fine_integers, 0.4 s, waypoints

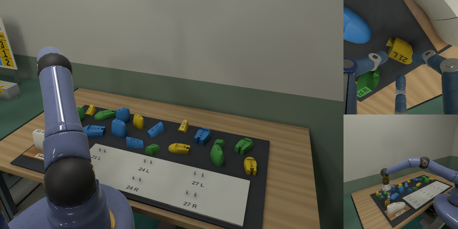R 497 434 98, 0 0 -100, -35 94 0, 43, tips 0 -31 146, 25 14 146, -25 14 146. Base. Camera -283 -368 731, 80 29 -52, 34 -94 0
49692,43364,9766,-5577,30889,11,4288,0,-3128,14593,2475,1401,14561,-2480,1422,14559,0,0,0

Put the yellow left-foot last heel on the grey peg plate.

49848,43336,7367,-5457,30988,-57,4894,0,-3260,14638,2791,1589,14643,-2801,1611,14640,5,6,0
